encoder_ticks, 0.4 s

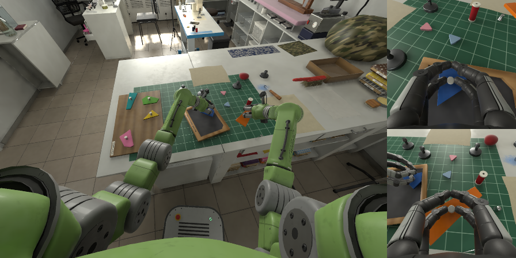R joints 20 -28 95 39 54 -82 72, 627 -266 121, 69 25 -68, 34 -94 0, 0, tips 18 -8 146, 18 5 146, -18 13 146, -18 -15 146. L joints -13 20 45 32 54 -73 62, 706 -73 51, 42 -60 -68, -81 -58 1, 0, tips 18 6 146, 18 -7 146, -18 -15 146, -18 13 147. Torso joints 686. Base. Camera 106 3 671, 57 3 -82, 5 -100 0
2270,1731,3135,2486,2658,1118,2873,0,18,-8,146,18,5,146,-18,13,146,-18,-15,146,1901,2272,2556,2417,2666,1212,2757,0,18,6,146,18,-7,146,-18,-15,146,-18,13,147,686,0,0,2048

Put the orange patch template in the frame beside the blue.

2270,1732,3134,2486,2658,1117,2873,0,18,-5,146,18,2,144,-18,9,145,-18,-10,145,1902,2272,2551,2417,2666,1218,2752,0,18,8,146,18,-8,146,-18,-13,145,-18,11,146,686,0,0,2048
